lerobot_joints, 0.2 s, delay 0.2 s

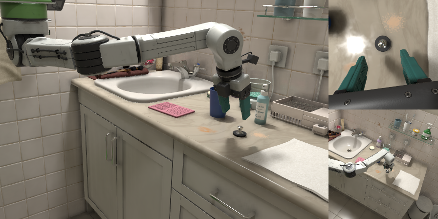R joints 86 93 -80 64 98 -80 155, 750 -570 920, 39 3 -92, 7 -100 -1, 62. Torso joints 249. Camera 41 -1123 1204, 59 74 -31, 79 -61 4
{"j1.pos": 85.6, "j2.pos": 93.2, "j3.pos": -79.7, "j4.pos": 64.5, "j5.pos": 98.3, "j6.pos": -80.1, "j7.pos": 155.2, "grip.pos": 66, "t1.pos": 248.9}

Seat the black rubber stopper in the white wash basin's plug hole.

{"j1.pos": 81.7, "j2.pos": 91.4, "j3.pos": -80.3, "j4.pos": 59.7, "j5.pos": 96.3, "j6.pos": -78.4, "j7.pos": 153.7, "grip.pos": 66, "t1.pos": 249.0}
